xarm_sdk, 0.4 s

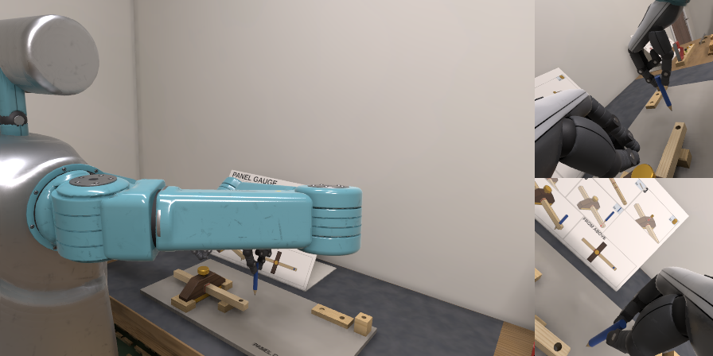R 465 -179 147, 4 0 -100, 100 0 4, 0, tips 15 38 124, 16 57 125, 7 45 63. L 448 -15 133, 0 -45 -89, -71 63 -32, 0, tips 15 -41 124, 21 -51 125, 4 -50 124. Base. Camera -184 -694 553, 77 59 -23, 61 -79 4
right.set_servo_cartesian([464.8, -179.1, 147.3, 177.7, 0.0, 90.2])
right.set_gripper_position(0)
right.move_thumb(15.3, 37.7, 124.0)
right.move_index(15.9, 57.5, 125.0)
right.move_middle(6.6, 45.4, 62.7)
left.set_servo_cartesian([447.8, -14.7, 133.0, -160.5, -18.9, -138.0])
left.set_gripper_position(0)
left.move_thumb(14.7, -40.8, 123.7)
left.move_index(21.3, -50.7, 125.5)
left.move_middle(4.3, -49.6, 124.4)
base.move(0.0, 0.0, 0.0)

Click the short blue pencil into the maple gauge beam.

right.set_servo_cartesian([450.1, -149.4, 138.2, 177.8, 0.0, 90.3])
right.move_thumb(16.3, 46.1, 121.3)
right.move_index(16.9, 50.2, 122.7)
right.move_middle(6.5, 45.2, 63.1)
left.move_thumb(15.8, -44.2, 122.8)
left.move_index(20.8, -47.9, 124.4)
left.move_middle(4.3, -49.4, 124.3)
base.move(0.0, 0.1, 0.0)
